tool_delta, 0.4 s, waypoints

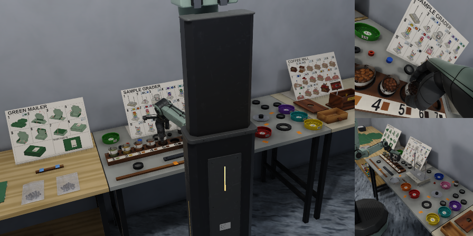R -145 888 1665, 0 100 0, -9 0 100, 40, tips 20 24 149, 31 82 150, 8 84 150, -13 52 67. Base. Camera 957, -3 42 91, 100 6 0

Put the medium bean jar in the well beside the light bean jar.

R500500513500500500485t501516497i499493498m500491497r500500500
